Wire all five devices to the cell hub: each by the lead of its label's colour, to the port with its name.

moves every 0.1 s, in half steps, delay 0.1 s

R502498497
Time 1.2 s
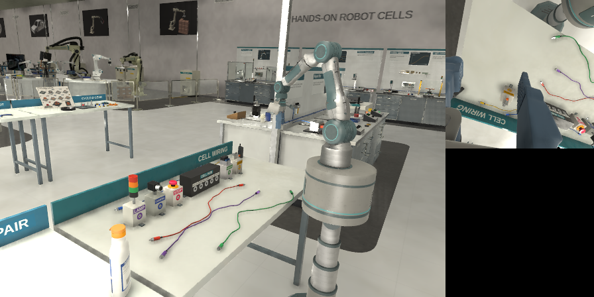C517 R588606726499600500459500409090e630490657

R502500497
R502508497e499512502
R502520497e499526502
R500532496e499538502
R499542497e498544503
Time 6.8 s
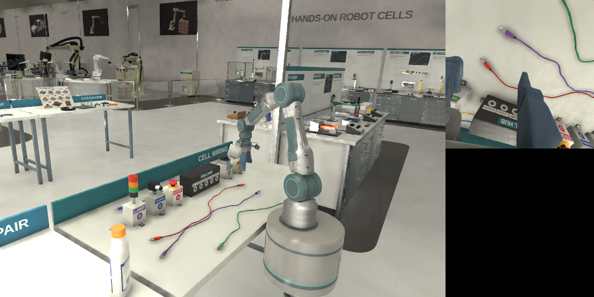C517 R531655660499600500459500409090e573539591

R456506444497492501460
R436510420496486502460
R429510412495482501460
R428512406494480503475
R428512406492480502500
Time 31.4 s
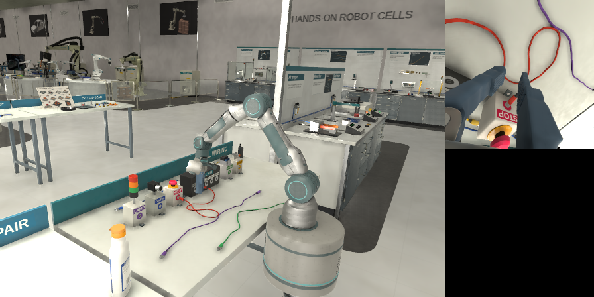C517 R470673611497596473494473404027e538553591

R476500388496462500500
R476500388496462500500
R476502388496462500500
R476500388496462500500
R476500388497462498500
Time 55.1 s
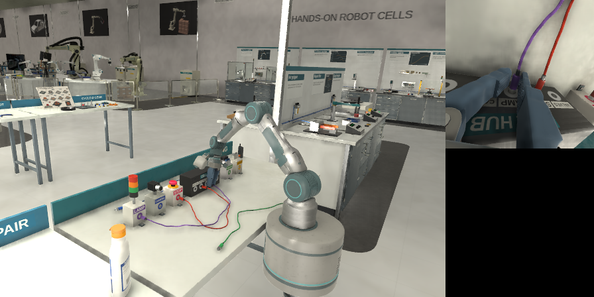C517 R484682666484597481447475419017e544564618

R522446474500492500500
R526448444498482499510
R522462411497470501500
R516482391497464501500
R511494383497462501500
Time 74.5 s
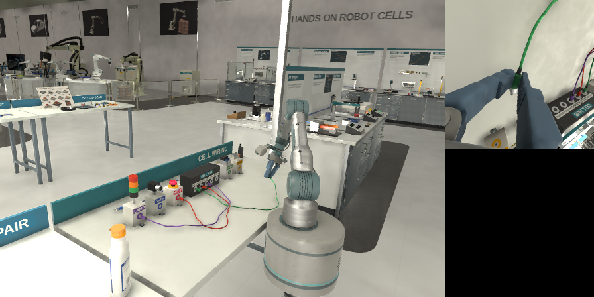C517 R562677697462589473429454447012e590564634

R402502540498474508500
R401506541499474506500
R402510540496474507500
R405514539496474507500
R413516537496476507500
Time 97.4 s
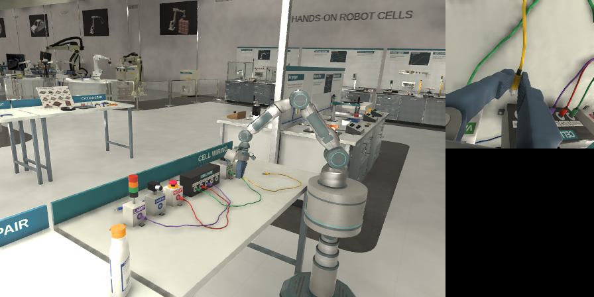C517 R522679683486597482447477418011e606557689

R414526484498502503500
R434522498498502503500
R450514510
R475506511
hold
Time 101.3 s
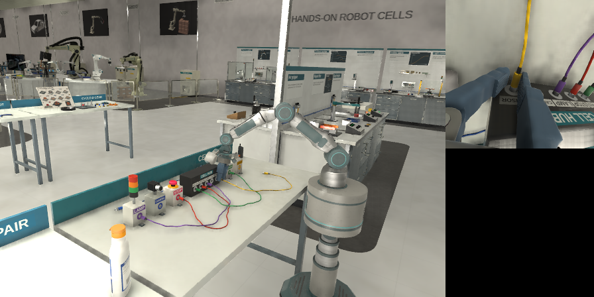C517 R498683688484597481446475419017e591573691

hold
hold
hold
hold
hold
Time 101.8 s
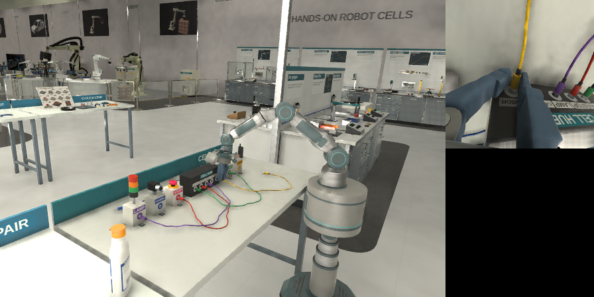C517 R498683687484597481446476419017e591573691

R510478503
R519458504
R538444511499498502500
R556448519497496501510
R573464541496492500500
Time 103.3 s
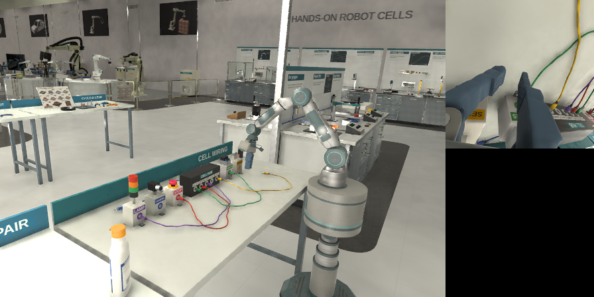C517 R547674726487595471466468412027e620551711

R586504574497488498500
R584504573497490498500
R581504571498490499500
R572506563498490499500
R562514553499490497500
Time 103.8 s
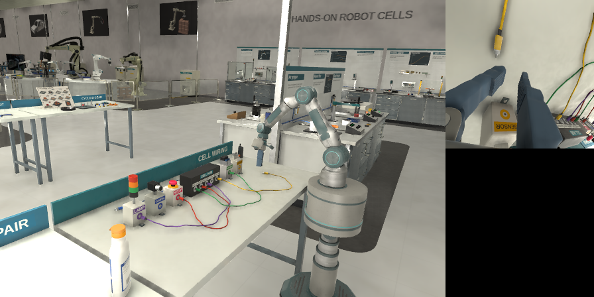C517 R568676745489594467474465410027e628551720

R541524533499494497500
R522528518
R509518505
hold
R502498497
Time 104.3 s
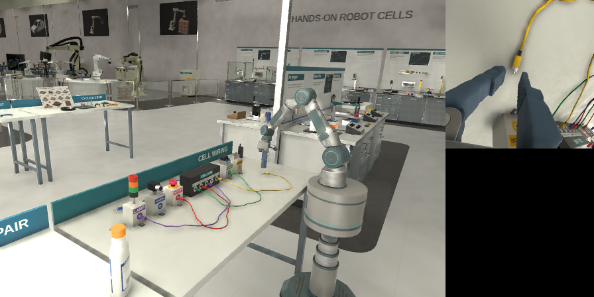C517 R574681750491594466476465409027e628553725

hold
hold
hold
R500498496
R499498495
hold
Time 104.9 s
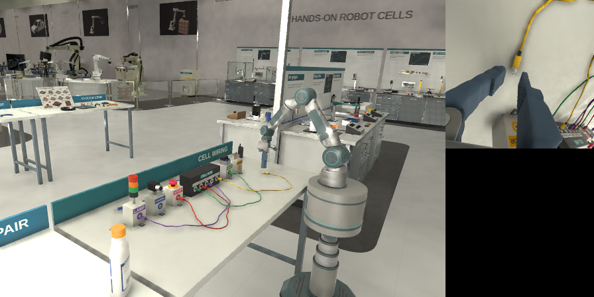C517 R573681750491594466476465409027e628553725

hold
hold
R513508489500500500493
R526518480
R529528478
R525530482
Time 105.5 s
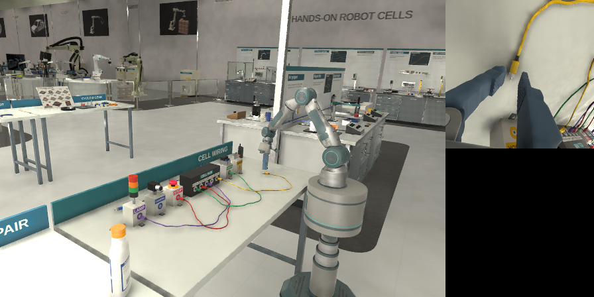C517 R577685747491594466476465409020e628553725

R514530488
R506524494500500500493
R502518497
R502512501
R502508501
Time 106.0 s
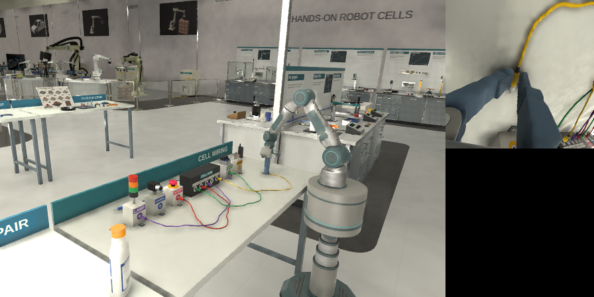C517 R579691746491594466476465409013e626555727

R502506501
R501504498
hold
R502502497500500500494
R502502497500500500494
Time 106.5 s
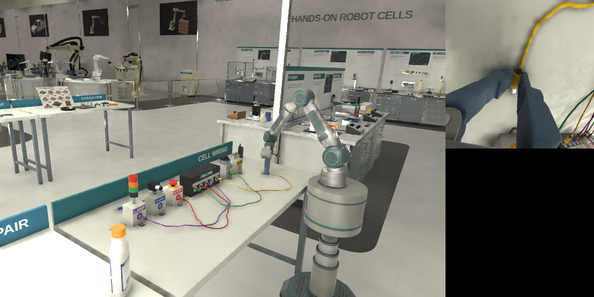C517 R579692746491594466476465409013e626556728

R502502497500500500494
hold
hold
hold
R502490497
R499476497500502500500
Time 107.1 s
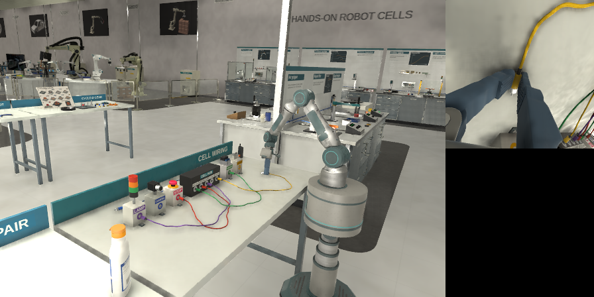C517 R579692746491594466477465409011e626556728

R490448494497506501500
R477428488495512501500
R447430480494520503500
R419450473490524506500
R398478468489526507500
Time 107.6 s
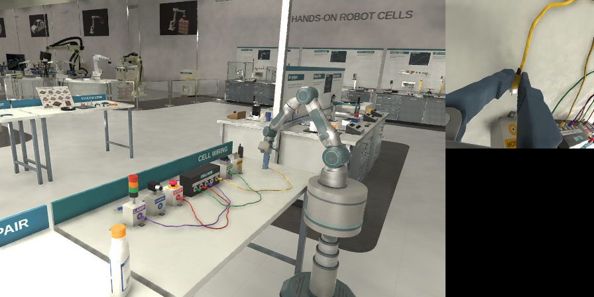C517 R571679744486592464467462414011e628551722

R396498468490526508500
R404516473492524509500
R420524483493522508500
R439526497494516506500
R457518510497510505500
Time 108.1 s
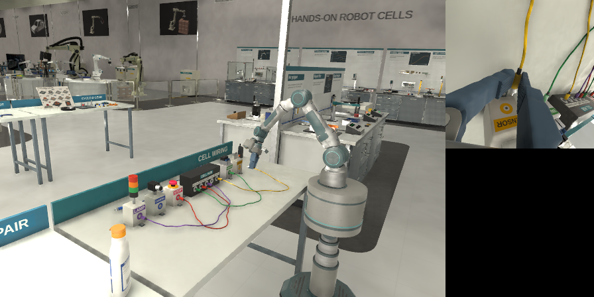C517 R548681738474588461453453425011e618558723

R478508510
hold
hold
hold
hold
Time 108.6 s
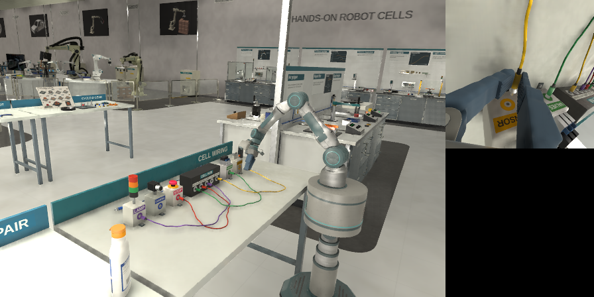C517 R543683739471587461452452427011e617560724

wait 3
R491498507
R482500515501500498500
R478500517
R480498514
R486496508
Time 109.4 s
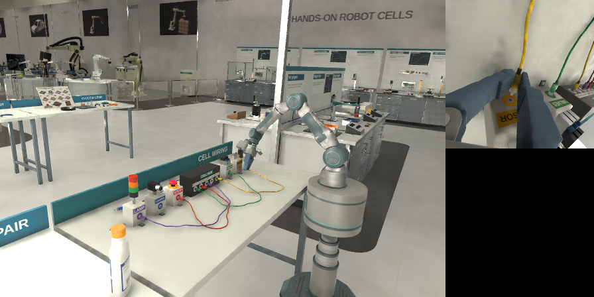C517 R539683743472588461451452427011e614562726

R491498504
R492498505
R492498505
R489496507
R487498511
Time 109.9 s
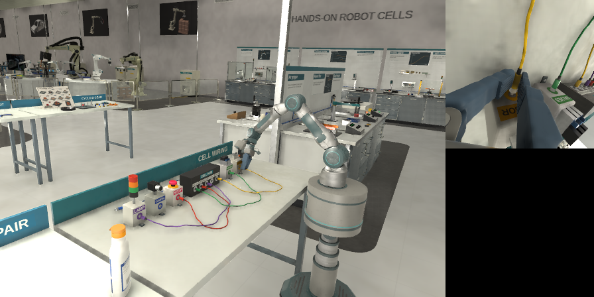C517 R537683744472588461452452427011e613564726

R486498512501502503500
R486500512
R489500510
hold
hold
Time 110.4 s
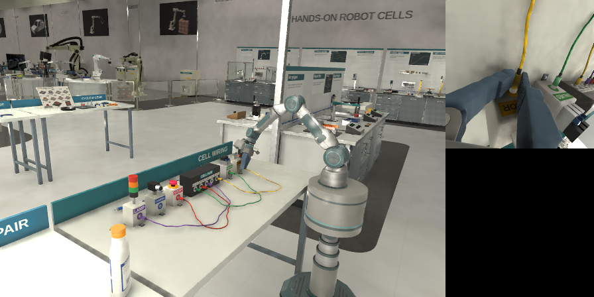C517 R536683744472588460452452427011e612565727

R489500510503502502500
R488500512
hold
hold
R494500506
R500498500502502504510
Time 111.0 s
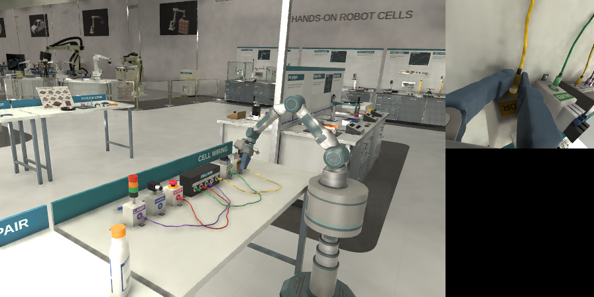C517 R536683744472588461451452427011e612565727

R501498498502502504506
hold
hold
hold
R504496498
hold
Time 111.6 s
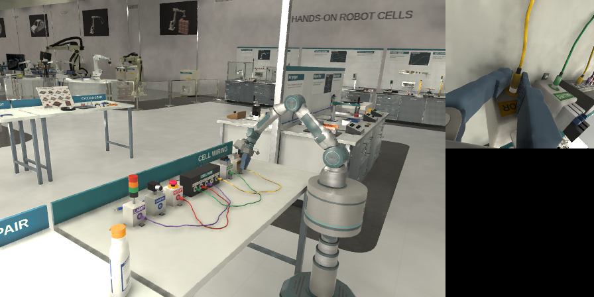C517 R536683745470588462451452427018e613564726

hold
R501498498
R503496499
R510482503
R519462507500502500500
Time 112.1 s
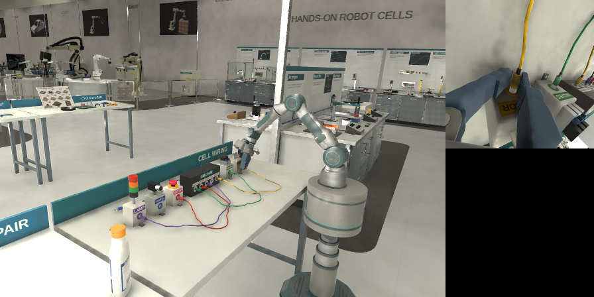C517 R536682745471588462451452427018e614563726

R523434500500508500500
R522414490500516500510
R513396489501524503500
R500392496501528503500
R471400506501532503500
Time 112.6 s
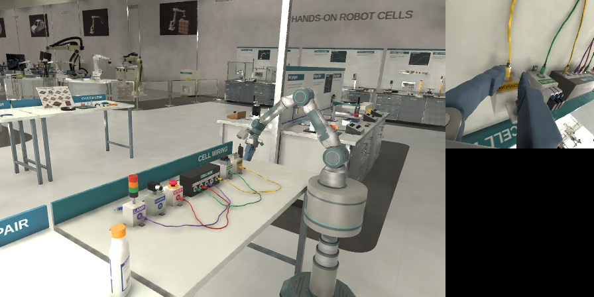C517 R540660744464587467441451435028e626550717

R439416517501532503500
R412446527501532503500
R397472532501532503500
R390490533501534505500
R389496534501534505500
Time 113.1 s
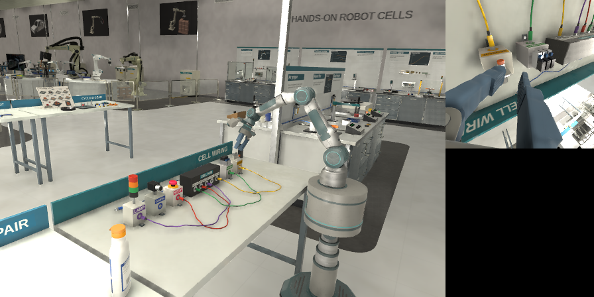C517 R515648752453586481425450457028e621553716

R391500535503534506500
R391508535504534505500
R395522533504534505500
R397538532504534505500
R407558531504534505500
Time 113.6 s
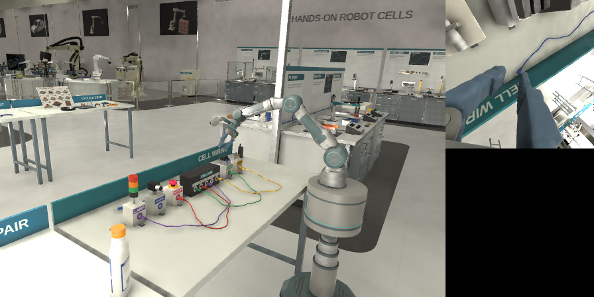C517 R491652760449586495417449478028e604568719

R416572527504532505500
R426582526504532505500
R435584524504532505500
R443578522504530505500
R451568520504526505500
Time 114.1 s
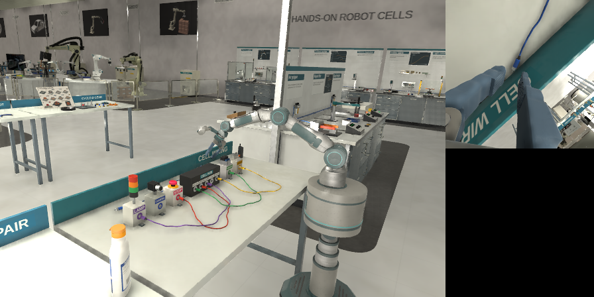C517 R472671767448584512415447500028e589589721

R464552518503518502500
R476538516503510502500
R489518510
hold
R504498498500500500500
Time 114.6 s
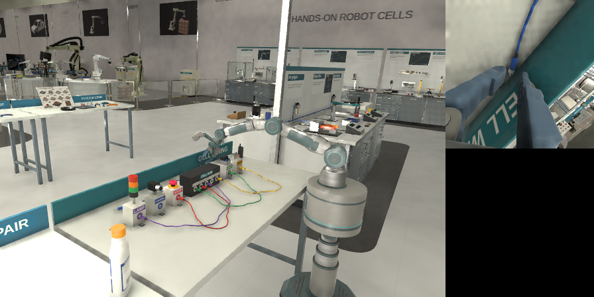C517 R465680770448583518416446507028e584600722

hold
hold
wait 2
R504496500
hold
hold
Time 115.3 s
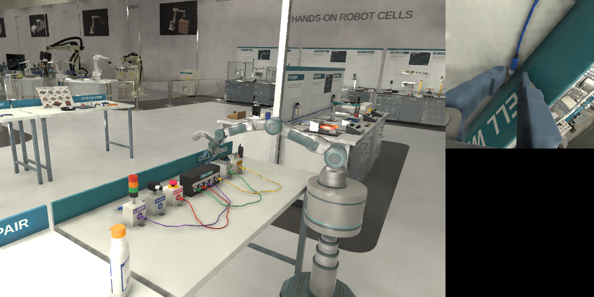C517 R466680770448584517416446507028e584600722

hold
R493508491492504498491
R486522485487508495500
R485534482484508495500
R490534485486508496500
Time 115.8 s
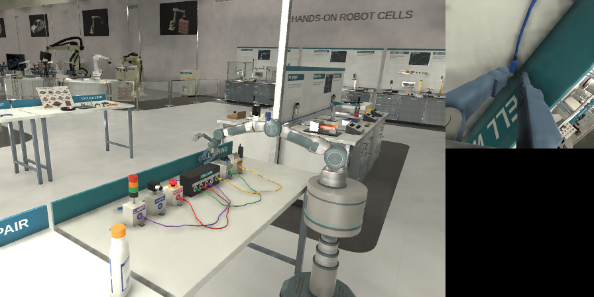C517 R463683768451586514415449513019e581610722

R498526492
R503520495496502500497
R505512496
R506506497
R509502496501500498500
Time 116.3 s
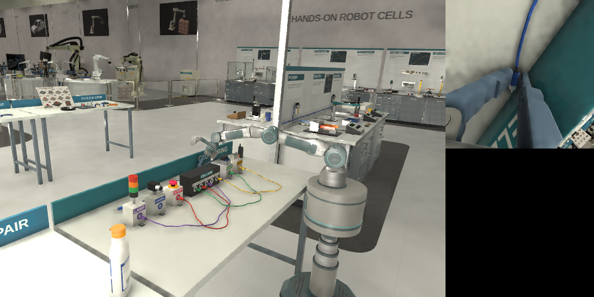C517 R462690767452587510415451519016e580616723

R516498496500504496500
R524500491498508492500
R530500488497512489500
R536502486496514486500
R539500486495516485500
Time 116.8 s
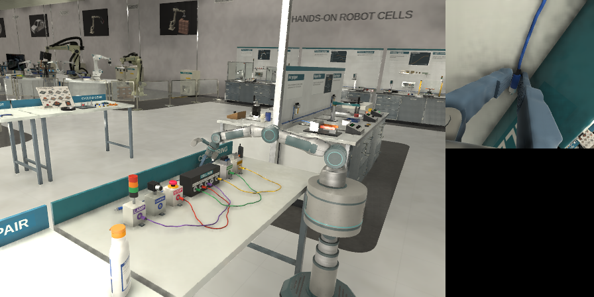C517 R467690765460591512413458526016e580611721

R538502487496514486500
R535502488497512489500
R527498490499510495500
R520498493499508497497
R511502497500504500500
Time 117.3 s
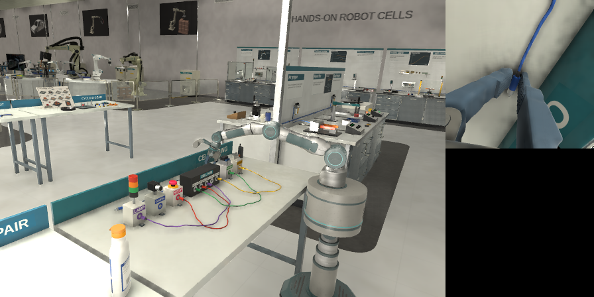C517 R474691763468594513413465535016e581606720

R504506498
hold
hold
R504502498500500500494
R503502499500500500494
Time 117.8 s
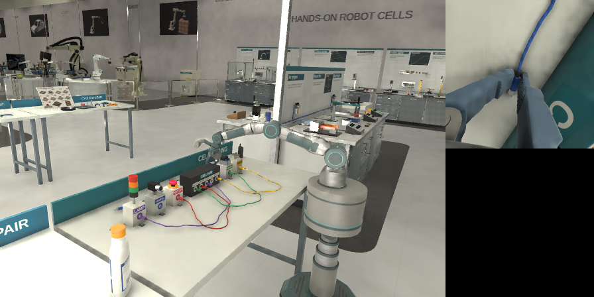C517 R474692763468594514414465536012e581606719

R503502499500500500494
hold
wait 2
R504492498
R504478500
R509450505
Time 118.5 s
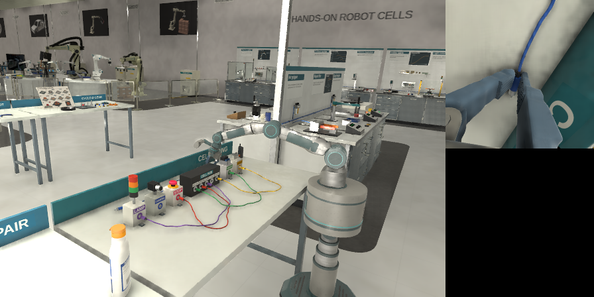C517 R474690763468594514414465536011e581605719

R519430516
R541432541
R562454567
R576476584498500499500
R580488589
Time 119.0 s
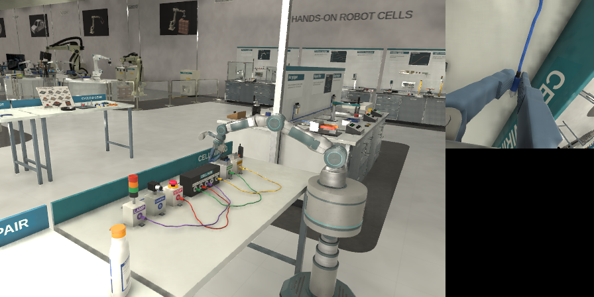C517 R487678777468594513414465536011e589593725

R581494587
R581494587
R583494584
R586494579
R595494563
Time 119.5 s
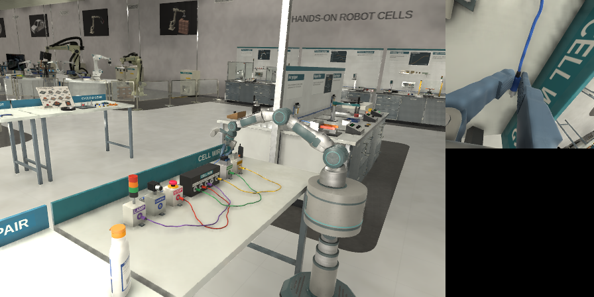C517 R506677797468594513414465536011e600585736

R603492542
R612492508501498498500
R614492479499496497500
R612494460499488497500
R609494449498478496500
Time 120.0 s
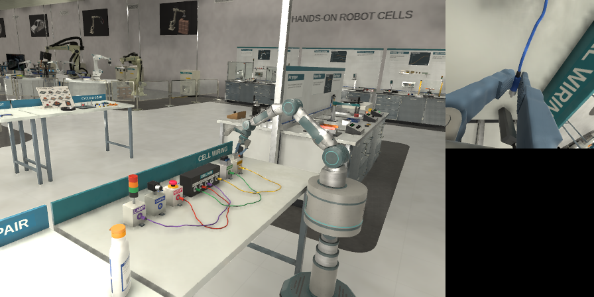C517 R533676800467594513412465533011e615568735

R607496445497472494500
R607494445497472494500
R607494445497472494500
R608494443497472494500
R608496443498470492500
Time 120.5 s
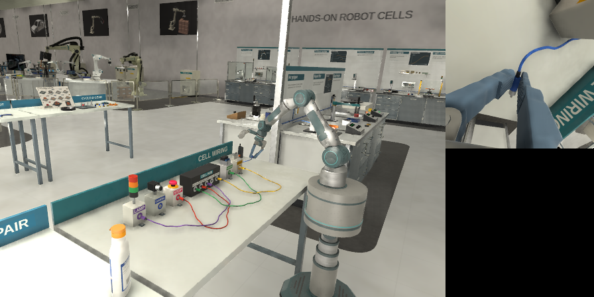C517 R561676787469595504406469511011e630554729

R608494443498470492500
R607494445499470495500
R607492445499472495500
R608488448499472495500
R608480450500472493500
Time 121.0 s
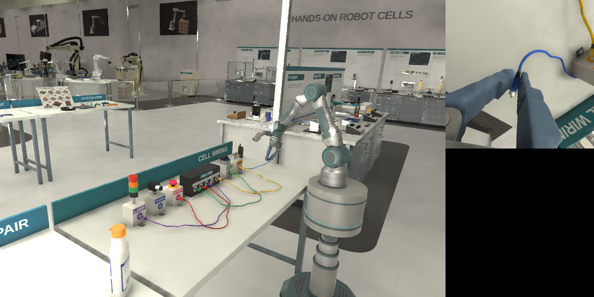C517 R588674773473596497405473487011e644544721

R606472454500470493500
R607464456500470493500
R606454463500472493500
R604448466500472493500
R603444468500470493500
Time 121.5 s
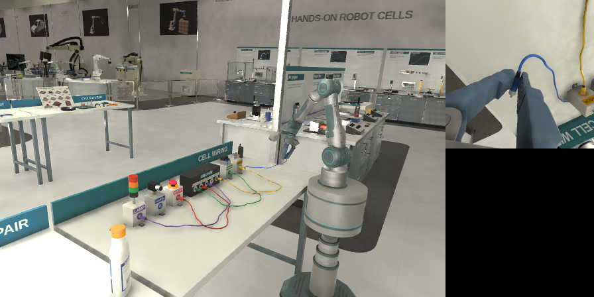C517 R615665764478597492410477463011e659537707

R603444468501470494500
R603442468501472494500
R603442468501472494500
R603442471501472494500
R604442469500472493500
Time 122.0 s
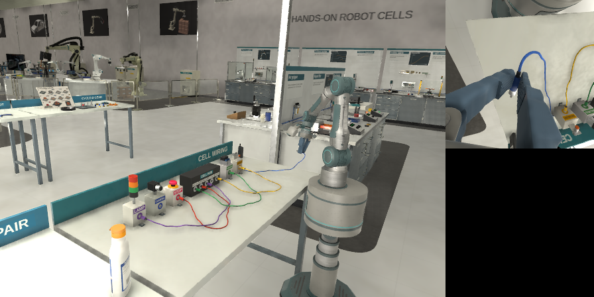C517 R641652756483598490421481441011e670533687

R604442469502472492500
R604442469502470492500
R604442469501470494500
R603442471501472494500
R605442472501472494500
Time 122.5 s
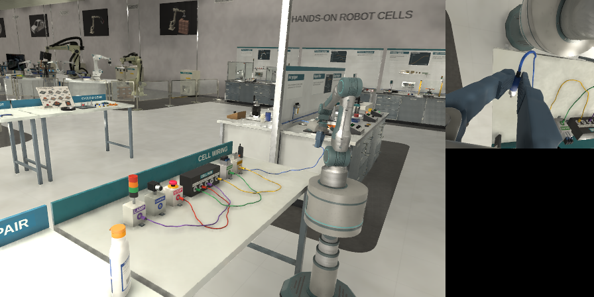C517 R667638748489599490438485423011e670534669

R605442472501472494500
R601442471503472495500
R594446474503474495500
R580454478501478494500
R563464484500484496500
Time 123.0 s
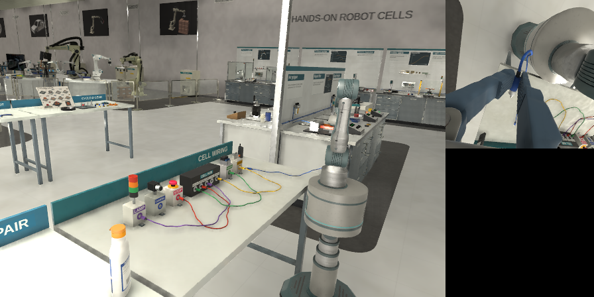C517 R692624741494599491458490410011e663535662

R538478490500490496500
R516488496
hold
hold
hold
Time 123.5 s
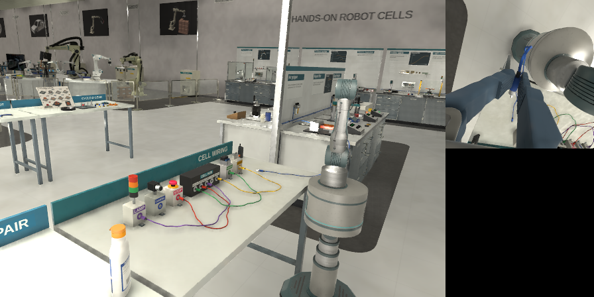C517 R696622740496600491461490409011e662536662

hold
R500500500
hold
hold
hold
R474506489
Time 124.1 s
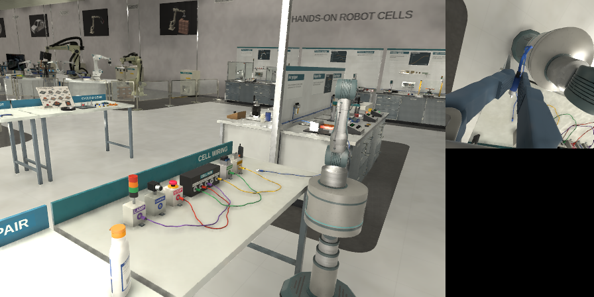C517 R696623740496600491461490409011e662535662

R443514478500502500500
R415524466499502502500
R401528460
R394530458498502503500
R393530460498504503500
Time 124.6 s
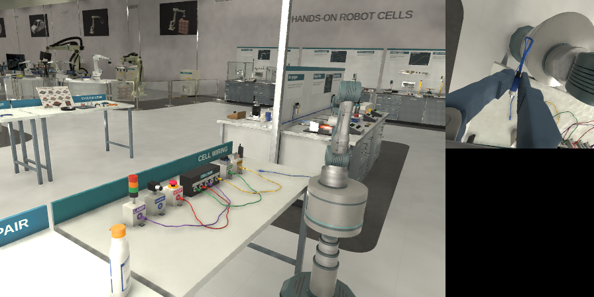C517 R678628734497599490460490409011e667539649

R393532460
R392532459500504504500
R392532459
R391532461499502506500
R391532461497502505500
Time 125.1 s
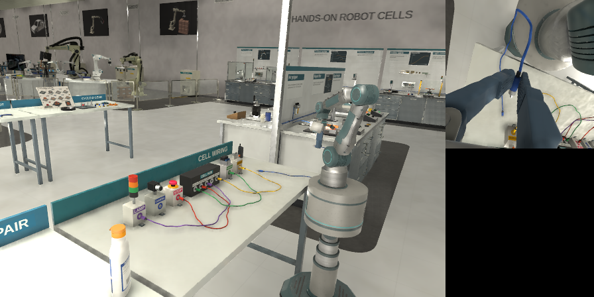C517 R650637723496599490457490410011e686540648

R391530461497504505500
R391530461497504505500
R391532461
R391532461497504505500
R390532458
